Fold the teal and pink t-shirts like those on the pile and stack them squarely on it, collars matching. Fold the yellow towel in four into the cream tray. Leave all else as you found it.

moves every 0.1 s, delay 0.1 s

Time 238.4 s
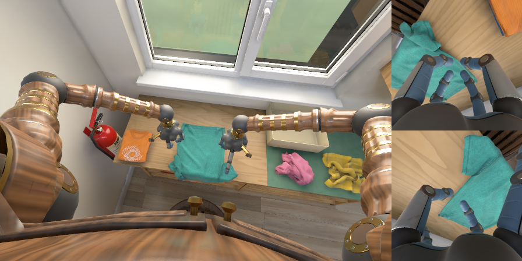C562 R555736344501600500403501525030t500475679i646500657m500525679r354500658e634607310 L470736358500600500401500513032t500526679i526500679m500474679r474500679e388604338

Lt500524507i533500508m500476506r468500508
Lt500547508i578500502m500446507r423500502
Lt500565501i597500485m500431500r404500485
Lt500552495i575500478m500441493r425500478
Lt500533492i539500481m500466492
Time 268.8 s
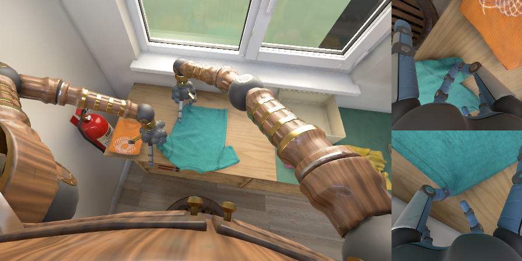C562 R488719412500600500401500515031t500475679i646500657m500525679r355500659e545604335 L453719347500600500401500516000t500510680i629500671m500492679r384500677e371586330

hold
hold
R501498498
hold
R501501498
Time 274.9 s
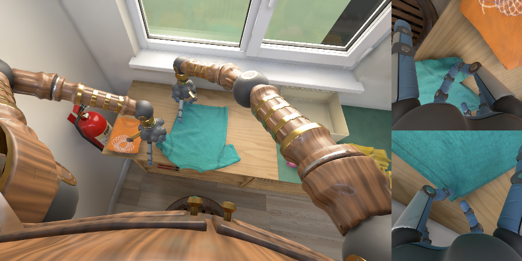C562 R488714412500600500401500516030t500476679i646500658m500525679r354500657e548600337 L453712347500600500401500516000t500510680i629500671m500492679r384500677e370581330

Re504509504 Le498505501
Re502508503 L501500499e499504501
R501499498e499508501 Le500504501
R501499499e497506500
hold
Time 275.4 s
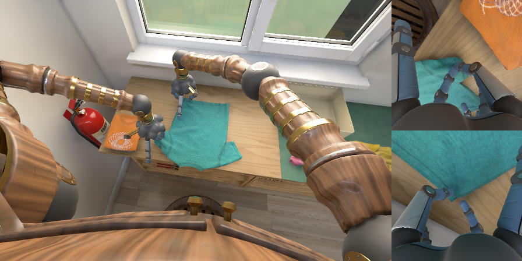C562 R488707412500600500401500516030t500476679i646500658m500525679r354500657e553596339 L453705347500600500401500516000t500510680i629500671m500492679r384500677e369575330

hold
hold
hold
hold
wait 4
R501502499
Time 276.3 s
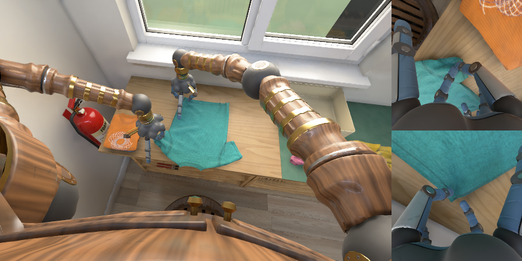C562 R488706412500600500401500516030t500476679i646500658m500525679r354500657e553595339 L453704347500600500401500516000t500510680i629500671m500492679r384500677e368575330

R500505500
R499506500
R499505500
R498505500
R498505499
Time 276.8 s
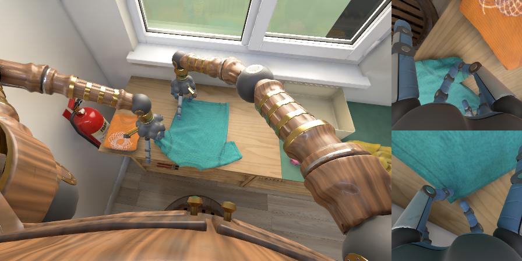C562 R487710413500600500401500516030t500476679i646500658m500525679r354500657e548598338 L453704347500600500401500516000t500510680i629500671m500492679r384500677e368575330

hold
hold
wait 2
Rt500499500
Rt500505500m500495500
R502499498
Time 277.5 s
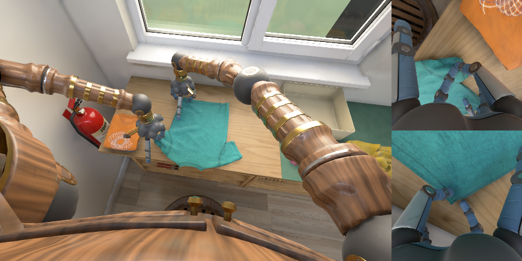C562 R487711413500600500401500516030t500476679i646500658m500525679r354500657e547599337 L453704347500600500401500516000t500510680i629500671m500492679r384500677e368575330

R503500497t500505500m500494500
R504500497t500505500m500494500
Rt500505500m500494500
R503499498t500505500m500494499
R503499498t500505500m500493499
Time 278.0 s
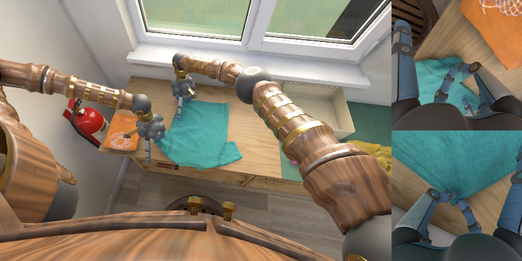C562 R488711413500600500401500516010t500486679i646500658m500515679r354500657e548599338 L453704347500600500401500516000t500510680i629500671m500492679r384500677e368575330

R504499498t500505500m500494499
R504499497t500505500m500494500
Rt500505500m500494500
R503500498t500505500m500492501
Rt500507500m500494500
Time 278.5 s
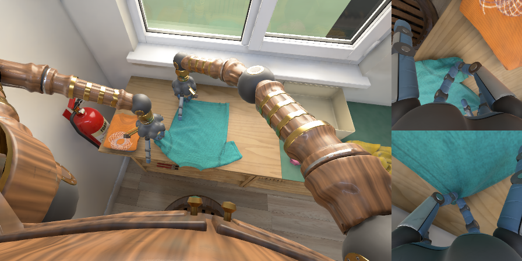C562 R489710413500600500401500516001t500491680i646500658m500511681r354500657e550599338 L453704347500600500401500516000t500510680i629500671m500492679r384500677e368575330

Rt500513493i498500502m500482489r503500503
Rt500524484i494500505m500465479r507500506
Rt500531477i492500506m500452467r507500506
Ri492500506r508500506
R503502497i492500506r508500506
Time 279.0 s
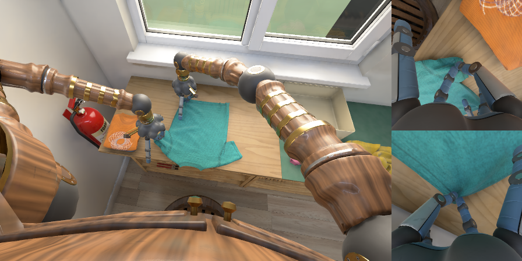C562 R489710413499600500401499516000t500490682i638500664m501508683r361500664e551598338 L453704347500600500401500516000t500510680i629500671m500492679r384500677e369575331

Ri492500505m499454466r508500506
Ri492500505r508500505
Ri492500505r508500505
Ri493500504r508500505
Ri492500504r508500505
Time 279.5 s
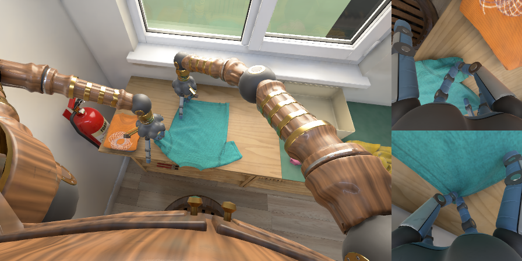C562 R489710413499600500401499516000t500490682i626500671m501508683r374500672e551598338 L453704347500600500401500516000t500510680i629500671m500492679r384500677e369575331

Ri493500504r507500504
Ri495500503r504500502 L501498499
R503500497500500501500i495500503 L503494498500500502500
R504497497501500503500i496500502r502500500 L505489498501500504500
R505493498501500505500 L510483498501500505500
